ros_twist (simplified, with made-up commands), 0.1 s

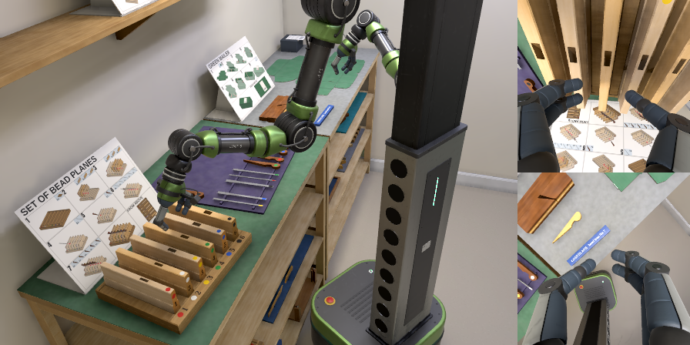R 503 -269 219, 34 -6 -94, -18 -98 0, 22, tips 0 -20 146, 12 19 147, -12 19 147. L 164 749 167, 21 2 -98, -40 91 -7, 57, tips 0 38 137, 12 -36 138, -12 -36 138. Base. Camera -811 1113 972, 69 -47 -55, -61 -79 -8

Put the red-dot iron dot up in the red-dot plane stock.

right_twist: {linear: {x: 0.000, y: 0.000, z: 0.000}, angular: {x: 0.00, y: 0.00, z: 0.00}}
right_gripper: {position: 0.022}
right_thumb: {thumb_x: 0.000, thumb_y: 0.000, thumb_z: 0.000}
right_index: {index_x: 0.000, index_y: 0.000, index_z: 0.000}
right_middle: {middle_x: 0.000, middle_y: 0.000, middle_z: 0.000}
left_twist: {linear: {x: 0.000, y: 0.000, z: 0.000}, angular: {x: 0.00, y: 0.00, z: 0.00}}
left_gripper: {position: 0.039}
left_thumb: {thumb_x: 0.000, thumb_y: -0.033, thumb_z: 0.002}
left_index: {index_x: 0.000, index_y: 0.035, index_z: 0.001}
left_middle: {middle_x: 0.000, middle_y: 0.031, middle_z: 0.001}
cmd_vel: {linear: {x: 0.000, y: 0.000}, angular: {z: 0.00}}
